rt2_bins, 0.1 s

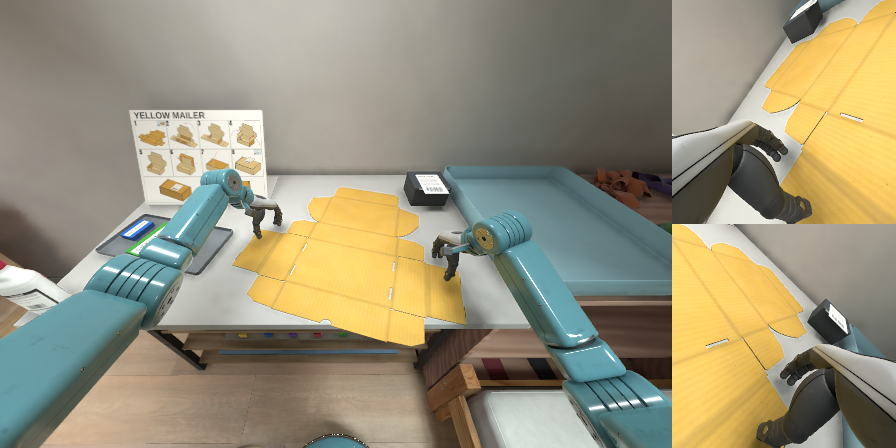R 511 -289 938, -10 1 -99, 99 -4 -10, 66, tips 15 7 124, 21 88 126, 4 87 125. L 657 215 938, -9 5 -99, -86 50 11, 66, tips 15 -6 124, 21 -88 126, 4 -87 125. Base. Head 0 42. Camera 133 0 1429, 74 0 -67, 0 -100 0

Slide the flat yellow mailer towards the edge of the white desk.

0 128 128 127 128 128 128 79 128 128 128 128 128 128 128 128 128 128 128 126 128 128 128 80 128 128 128 128 128 128 128 128 128 128 128 128 128 128
